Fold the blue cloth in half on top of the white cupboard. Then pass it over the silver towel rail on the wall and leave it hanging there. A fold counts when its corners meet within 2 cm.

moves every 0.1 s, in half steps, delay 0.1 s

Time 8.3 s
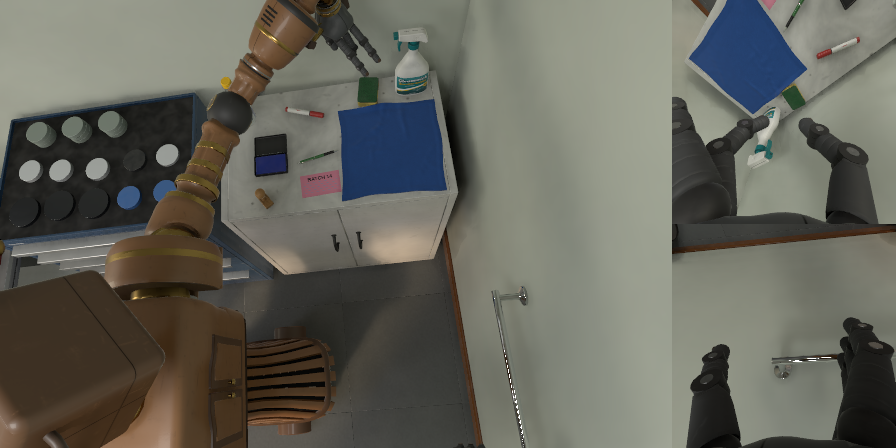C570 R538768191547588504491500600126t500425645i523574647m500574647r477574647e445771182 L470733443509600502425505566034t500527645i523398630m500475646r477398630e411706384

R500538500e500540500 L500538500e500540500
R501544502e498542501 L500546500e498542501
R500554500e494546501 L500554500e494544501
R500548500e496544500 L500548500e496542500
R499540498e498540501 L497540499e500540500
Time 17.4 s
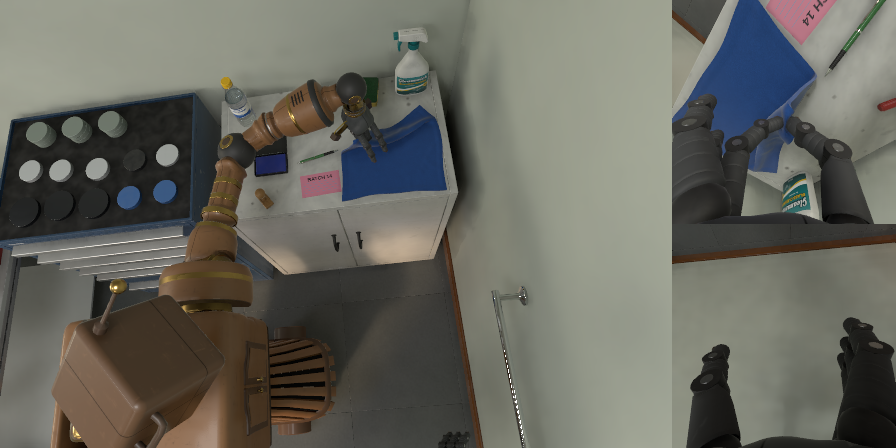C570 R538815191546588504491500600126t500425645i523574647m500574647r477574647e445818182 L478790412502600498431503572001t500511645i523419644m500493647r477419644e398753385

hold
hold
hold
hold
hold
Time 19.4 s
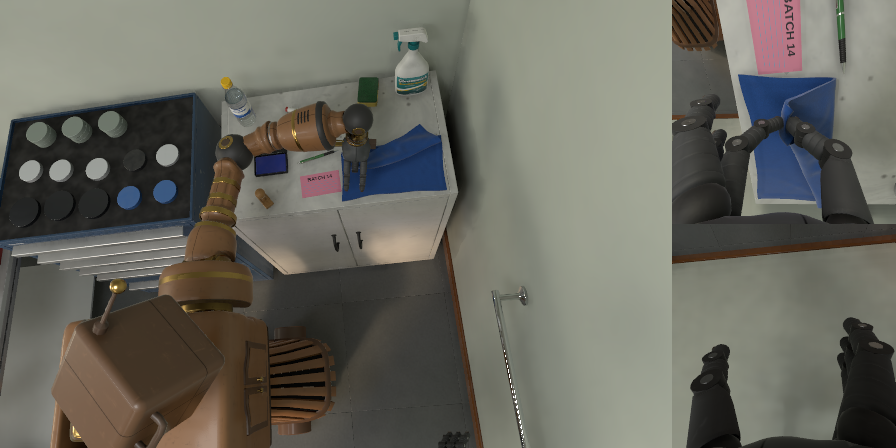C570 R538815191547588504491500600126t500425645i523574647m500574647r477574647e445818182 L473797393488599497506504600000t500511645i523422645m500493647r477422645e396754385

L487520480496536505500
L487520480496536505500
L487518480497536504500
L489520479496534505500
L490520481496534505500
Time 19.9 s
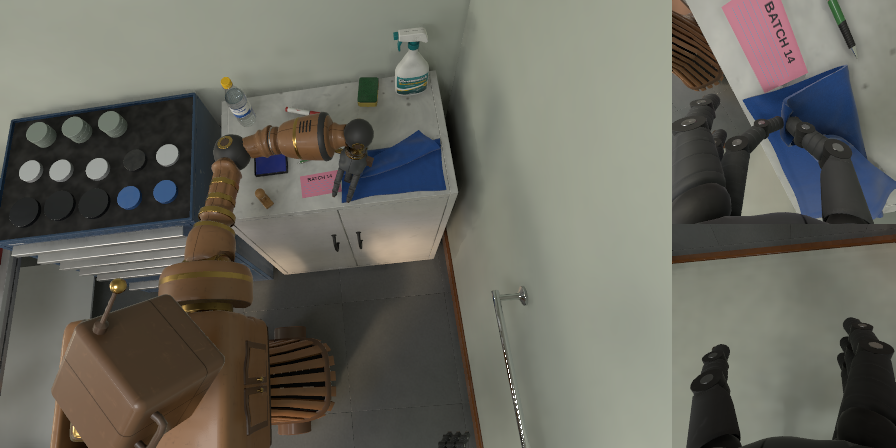C570 R538815191547588504491500600126t500425645i523574647m500574647r477574647e445818182 L470803388482598500539507592000t500511645i523422645m500493647r477422645e395755385

L490520481496534505500
L488518482496534505500
L490514485496528502500
L493510488498518501500
L496504493498508501500
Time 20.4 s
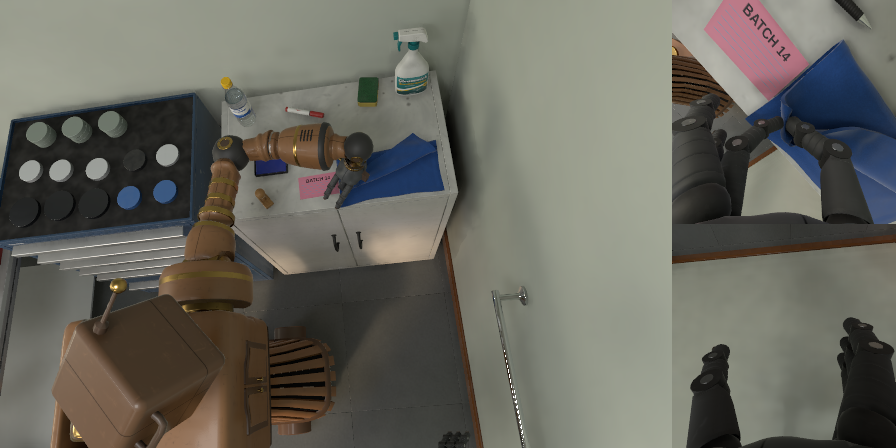C570 R538815191547588504491500600126t500425645i523574647m500574647r477574647e445818182 L467808383479598502563512577000t500511645i523422645m500493647r477422645e394756385

hold
hold
hold
hold
L506486508501502497500
L513474516500502496500
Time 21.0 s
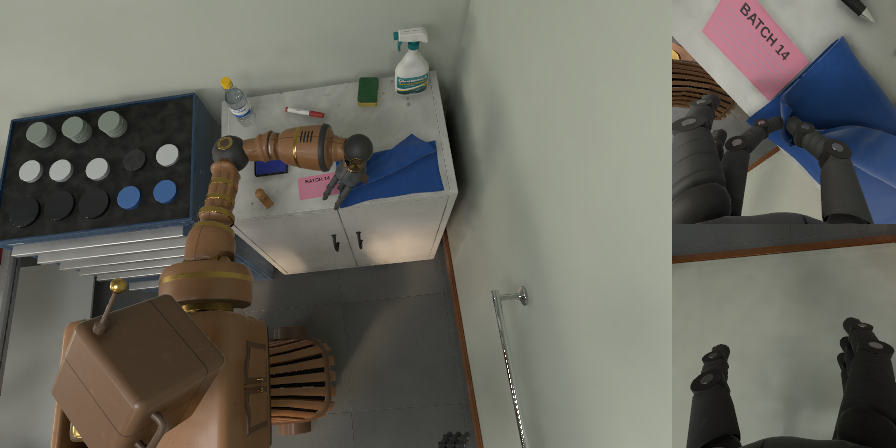C570 R538815191547588504491500600126t500425645i523574647m500574647r477574647e445818182 L467809382479598501564513575000t500511645i523422645m500493647r477422645e394756385

L520460521499500494500
L525452525499500489500
L527448529498500488500
L526448527498500488500
L525452525500500487500
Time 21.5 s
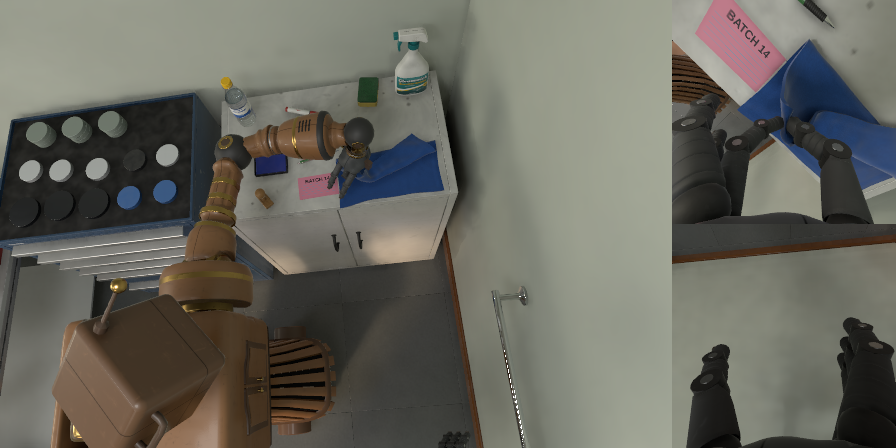C570 R538815191547588504491500600126t500425645i523574647m500574647r477574647e445818182 L473798389487599500566509575000t500511645i523422645m500493647r477422645e396755385

L521458518500500487500
L511482494
L499506469500500500500
L493522452502500504500
L489528449503500505500
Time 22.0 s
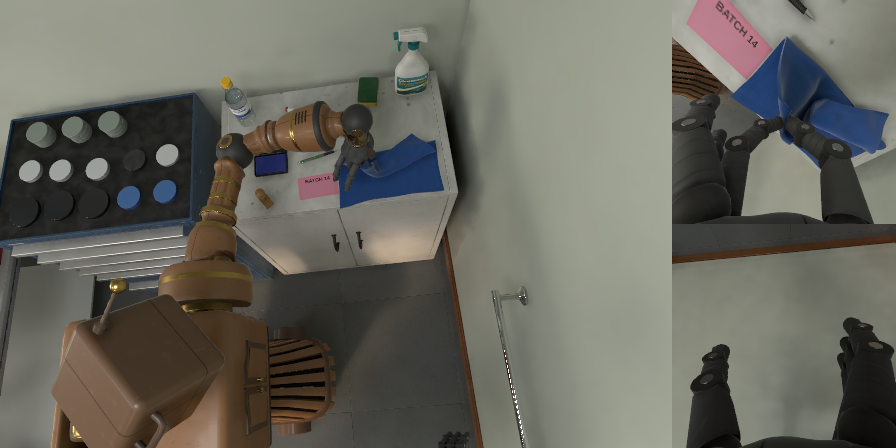C570 R538815191547588504491500600126t500425645i523574647m500574647r477574647e445818182 L477791389494600500566504575000t500511645i523422645m500493647r477422645e397754385

L486532460501500506500
L484534474499500507500
L482536487499502507500
L482538491502502508500
L481538494502500508500
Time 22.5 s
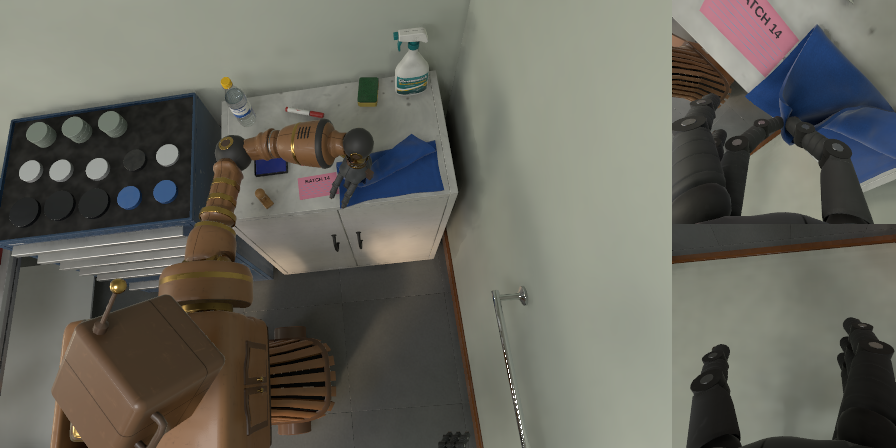C570 R538815191547588504491500600126t500425645i523574647m500574647r477574647e445818182 L473800380488599501566507575000t500511645i523422645m500493647r477422645e395755385

L483536493501500506500
L484530495500500504500
L489522497500500504500
L495510498
L499502498500500500500
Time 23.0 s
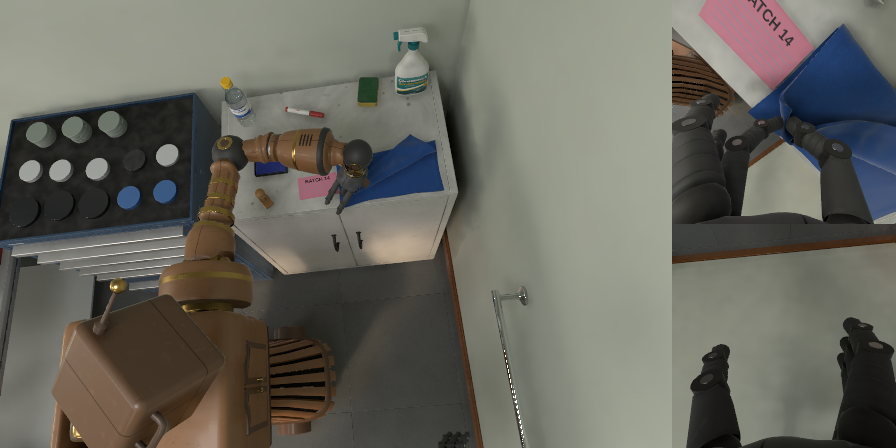C570 R538814191547588504491500600126t500425645i523574647m500574647r477574647e445818182 L469809379483598502565510575000t500511645i523422645m500493647r477422645e394757385

hold
hold
hold
hold
Lt500472483i500498499m500539471r500498499
Lt500488492i500489494m500519487r500489494
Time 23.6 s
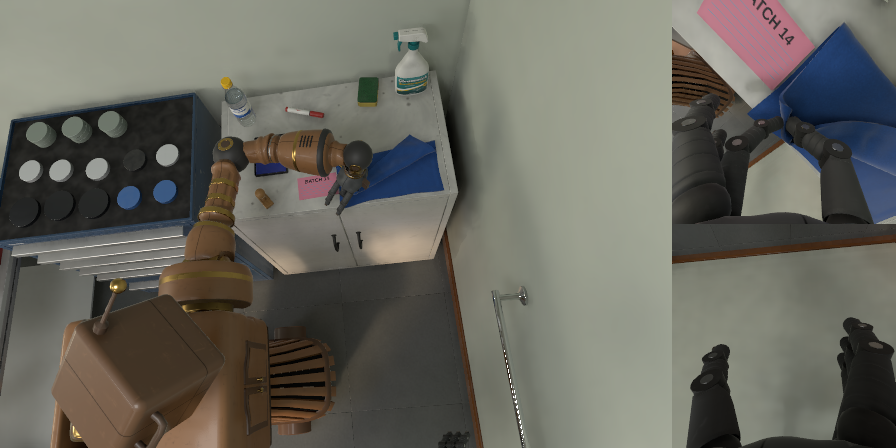C570 R538815191547588504491500600126t500425645i523574647m500574647r477574647e445818182 L469809379483598502565510575000t500511645i523422645m500493647r477422645e394757385

Lt500508499i500482490m500492498r500482490
Lt500516500i500482489m500482500r500482489
Lt500518501i500487491m500480501r500487491
Li500491492r500491492
Lt500506500m500494500
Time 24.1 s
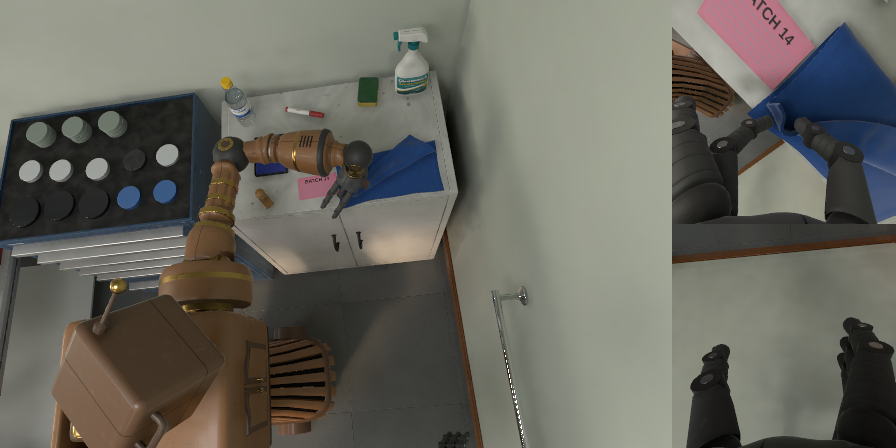C570 R538815191547588504491500600126t500425645i523574647m500574647r477574647e445818182 L469809379483598502565510575029t500524645i523402633m500477646r477402633e394757385

Lt500501500
Lm500501500
Li500499500r500499500
hold
Lm500501500
hold
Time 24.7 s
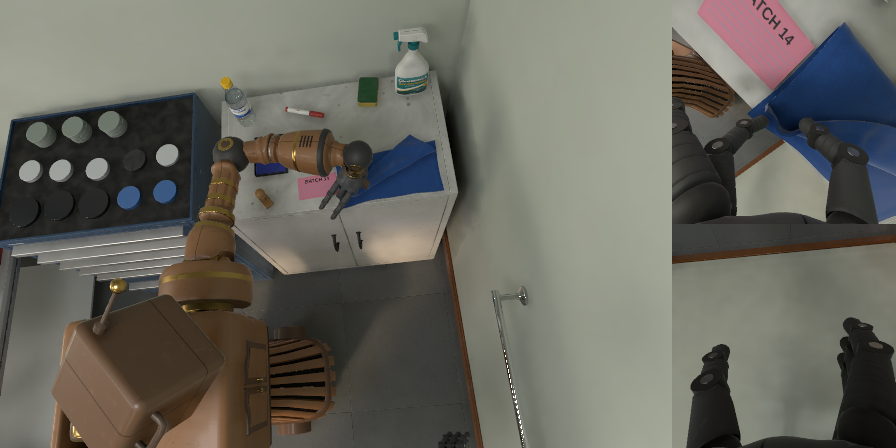C570 R538815191547588504491500600126t500425645i523574647m500574647r477574647e445818182 L469809379483598502565510575035t500527645i523397628m500474646r477397628e394757385

hold
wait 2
L497496499
L497486499501500502500
L496472497
L497462495499500503500
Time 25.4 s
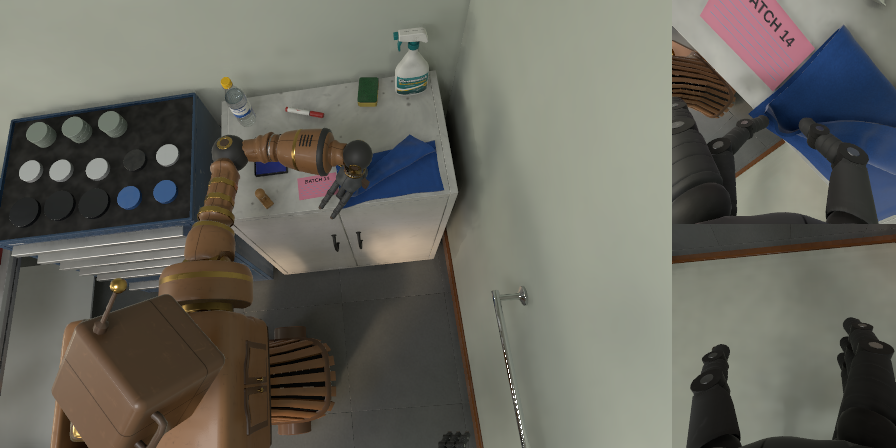C570 R538815191547588504491500600126t500425645i523574647m500574647r477574647e445818182 L468808379482598502565510575034t500527645i523397629m500475646r477397629e394756385

L498456496495498503500
L502456499483496502500
L509464509484492500500
L517478516497490495500
L522486520509490491500
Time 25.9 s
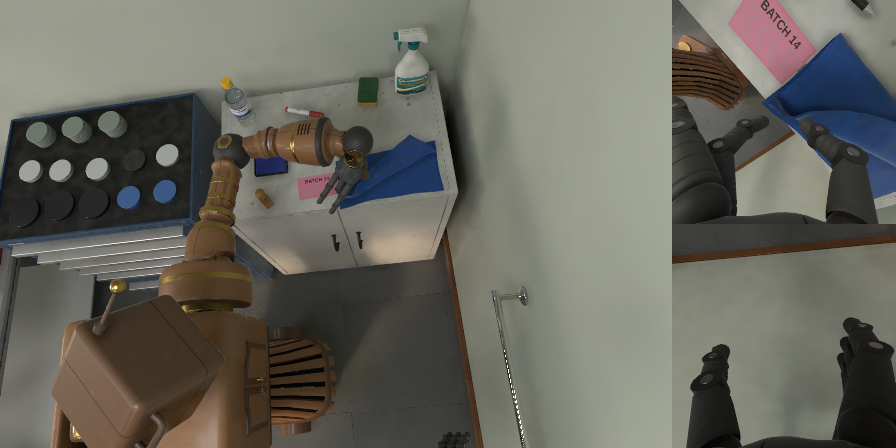C570 R538815191547588504491500600126t500425645i523574647m500574647r477574647e445818182 L469797378481598494563517576034t500527645i523397629m500475646r477397629e396754385

L524486524513488491500
L527488524510486490500
L531492529505484488500
L533494532501484486500
L536494533500484487500
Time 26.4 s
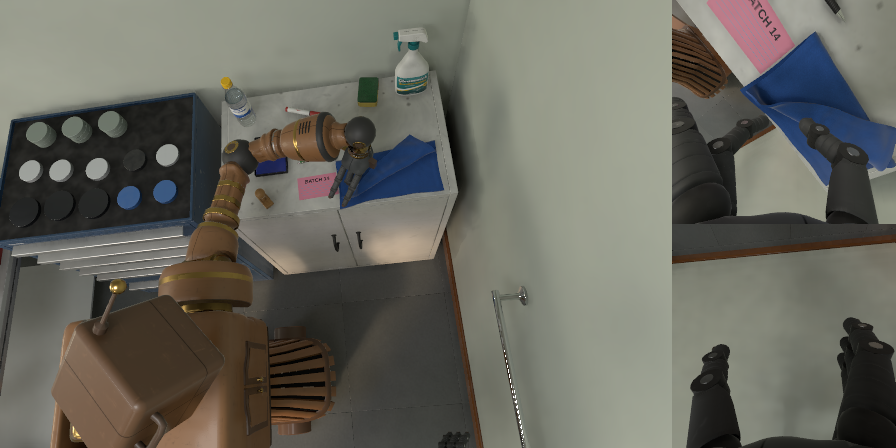C570 R538815191547588504491500600126t500425645i523574647m500574647r477574647e445818182 L476794385490600499553506584034t500527645i523397629m500475646r477397629e400760384

L536492533500484487500
L537492530501482488500
L535494531501482488500
L535494531501484488500
L543496538501480488500
